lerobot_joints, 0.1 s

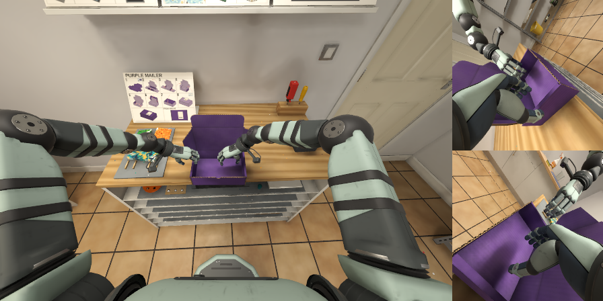R joints 108 10 32 76 -5 -33 -90, 545 -14 937, 7 1 -100, -6 100 1, 59, tips 13 4 105, 18 75 106, 3 76 106, -10 76 103. L joints 123 29 12 95 -20 -26 -98, 526 169 964, 19 -8 -98, -8 99 -10, 44, tips 13 -13 105, 18 -68 105, 3 -72 105, -10 -71 102. Torso joints 793. Base. Head 0 50. Camera 132 3 1522, 64 0 -77, 0 -100 0
{"right_j1.pos": 108.4, "right_j2.pos": 9.8, "right_j3.pos": 32.3, "right_j4.pos": 75.7, "right_j5.pos": -5.0, "right_j6.pos": -33.5, "right_j7.pos": -90.3, "right_grip.pos": 73, "right_thumb_x.pos": 12.6, "right_thumb_y.pos": 4.2, "right_thumb_z.pos": 104.9, "right_index_x.pos": 17.8, "right_index_y.pos": 75.3, "right_index_z.pos": 105.7, "right_middle_x.pos": 3.2, "right_middle_y.pos": 75.5, "right_middle_z.pos": 105.7, "right_ring_x.pos": -10.5, "right_ring_y.pos": 75.8, "right_ring_z.pos": 102.5, "left_j1.pos": 122.7, "left_j2.pos": 29.2, "left_j3.pos": 12.2, "left_j4.pos": 95.2, "left_j5.pos": -19.9, "left_j6.pos": -25.8, "left_j7.pos": -97.9, "left_grip.pos": 55, "left_thumb_x.pos": 13.0, "left_thumb_y.pos": -12.7, "left_thumb_z.pos": 104.5, "left_index_x.pos": 17.6, "left_index_y.pos": -67.8, "left_index_z.pos": 105.3, "left_middle_x.pos": 3.4, "left_middle_y.pos": -71.8, "left_middle_z.pos": 105.2, "left_ring_x.pos": -10.3, "left_ring_y.pos": -70.9, "left_ring_z.pos": 102.0, "t1.pos": 793.2, "forward.pos": 0.0, "left.pos": 0.0, "turn_left.pos": 0.0, "pan.pos": 0.1, "tilt.pos": 50.1}

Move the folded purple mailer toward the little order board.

{"right_j1.pos": 113.3, "right_j2.pos": 16.4, "right_j3.pos": 28.6, "right_j4.pos": 84.5, "right_j5.pos": -6.5, "right_j6.pos": -28.8, "right_j7.pos": -93.8, "right_grip.pos": 55, "right_thumb_x.pos": 12.6, "right_thumb_y.pos": 12.2, "right_thumb_z.pos": 104.9, "right_index_x.pos": 17.9, "right_index_y.pos": 67.3, "right_index_z.pos": 105.7, "right_middle_x.pos": 3.2, "right_middle_y.pos": 65.5, "right_middle_z.pos": 105.7, "right_ring_x.pos": -10.5, "right_ring_y.pos": 67.8, "right_ring_z.pos": 102.5, "left_j1.pos": 119.8, "left_j2.pos": 25.1, "left_j3.pos": 13.2, "left_j4.pos": 89.6, "left_j5.pos": -18.6, "left_j6.pos": -29.9, "left_j7.pos": -96.8, "left_grip.pos": 41, "left_thumb_x.pos": 13.0, "left_thumb_y.pos": -16.7, "left_thumb_z.pos": 104.5, "left_index_x.pos": 17.6, "left_index_y.pos": -62.8, "left_index_z.pos": 105.3, "left_middle_x.pos": 3.4, "left_middle_y.pos": -60.8, "left_middle_z.pos": 105.2, "left_ring_x.pos": -10.3, "left_ring_y.pos": -59.9, "left_ring_z.pos": 102.0, "t1.pos": 792.9, "forward.pos": 0.0, "left.pos": -0.1, "turn_left.pos": 0.0, "pan.pos": 0.3, "tilt.pos": 50.0}
